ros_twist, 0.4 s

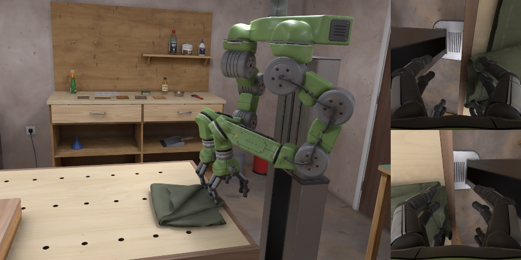R 194 -62 937, -18 0 -98, -98 -2 18, 70, tips 18 -43 146, 18 43 147, -18 42 146, -18 -43 147. L 181 68 936, -18 0 -98, 98 2 -18, 91, tips 18 53 146, 18 -53 146, -18 -53 146, -18 53 147. Base. Camera 609 1152 1478, -25 -93 -25, -97 25 5

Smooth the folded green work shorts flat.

right_twist: {linear: {x: -0.044, y: -0.001, z: 0.000}, angular: {x: -0.02, y: 0.03, z: 0.00}}
right_gripper: {position: 0.070}
right_thumb: {thumb_x: 0.000, thumb_y: 0.000, thumb_z: 0.000}
right_index: {index_x: 0.000, index_y: 0.000, index_z: 0.000}
right_middle: {middle_x: 0.000, middle_y: 0.000, middle_z: 0.000}
right_ring: {ring_x: 0.000, ring_y: 0.000, ring_z: 0.000}
left_twist: {linear: {x: -0.044, y: -0.001, z: 0.002}, angular: {x: 0.00, y: 0.03, z: 0.00}}
left_gripper: {position: 0.090}
left_thumb: {thumb_x: 0.000, thumb_y: -0.002, thumb_z: -0.001}
left_index: {index_x: 0.000, index_y: 0.000, index_z: 0.000}
left_middle: {middle_x: 0.000, middle_y: 0.000, middle_z: 0.000}
left_ring: {ring_x: 0.000, ring_y: 0.000, ring_z: 0.000}
cmd_vel: {linear: {x: 0.000, y: 0.000}, angular: {z: 0.000}}
